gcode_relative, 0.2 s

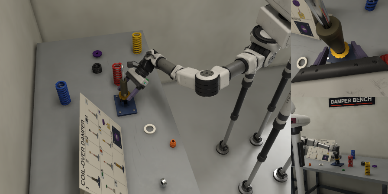R 847 -145 866, 73 24 -64, 31 -95 1, 72. Base. Camera 1057 861 1937, -20 -65 -73, -95 30 0

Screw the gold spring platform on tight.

G91 G1 X0.5 Y-0.4 Z-0.4 A0.0 B0.0 C16.4 S72.1
